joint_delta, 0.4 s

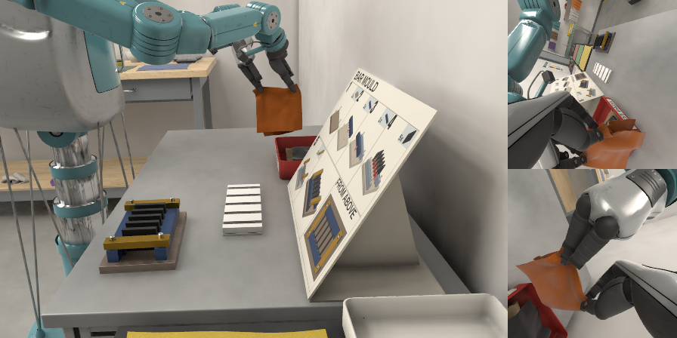R joints 68 12 -62 66 68 -53 -57, 614 10 189, 48 0 -88, -1 100 0, 0, tips 16 36 125, 17 50 125, 6 45 63. L joints 64 26 -68 96 58 -55 -36, 527 12 189, 48 1 -88, -1 100 1, 0, tips 15 -38 124, 17 -52 126, 7 -45 63. Torso joints 372. Base. Camera 508 -1170 383, 0 94 -34, 100 -1 -3

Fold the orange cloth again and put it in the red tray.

R501500500499499501500501t503533484i506469482m500500500 L499502501503497503500500t504469485i507532482m500500500 B500500500
